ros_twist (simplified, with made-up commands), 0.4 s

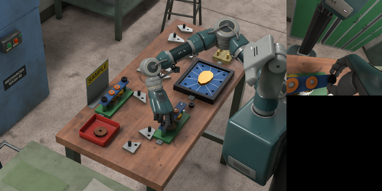R 409 31 88, -1 1 -100, -92 40 2, 24, tips 16 28 124, 24 66 125, 5 67 125, -10 43 56, -22 42 51. Base. Camera -361 1112 1347, 48 -59 -65, -76 -65 3

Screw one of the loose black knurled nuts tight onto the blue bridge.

twist: {linear: {x: -0.001, y: 0.003, z: 0.000}, angular: {x: 0.04, y: -0.03, z: 2.06}}
gripper: {position: 0.032}
thumb: {thumb_x: -0.001, thumb_y: -0.008, thumb_z: 0.000}
index: {index_x: 0.000, index_y: 0.006, index_z: 0.000}
middle: {middle_x: 0.003, middle_y: 0.005, middle_z: 0.000}
ring: {ring_x: 0.001, ring_y: -0.005, ring_z: 0.012}
little: {little_x: 0.000, little_y: -0.006, little_z: 0.011}
cmd_vel: {linear: {x: 0.000, y: 0.000}, angular: {z: 0.000}}
